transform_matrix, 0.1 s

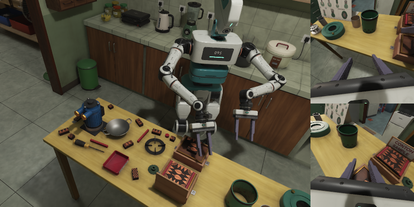R 758 -140 125, 74 13 -65, 18 -98 0, 47. L 644 110 128, 68 -4 -74, -5 -100 0, 78. Base. Camera 1459 -483 1056, -76 5 -65, 1 100 7
right matrix: 0.644 0.176 0.745 0.758 0.116 -0.984 0.132 -0.140 0.756 0.002 -0.654 0.125; gripper: 0.047
left matrix: 0.736 -0.048 0.675 0.644 -0.032 -0.999 -0.035 0.110 0.676 0.004 -0.737 0.128; gripper: 0.078
base: 0.000 0.000 0.000

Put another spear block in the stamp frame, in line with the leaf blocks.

right matrix: 0.632 0.209 0.746 0.760 0.132 -0.978 0.162 -0.138 0.764 -0.003 -0.646 0.125
left matrix: 0.708 0.004 0.706 0.655 0.005 -1.000 0.000 0.104 0.706 0.003 -0.708 0.125
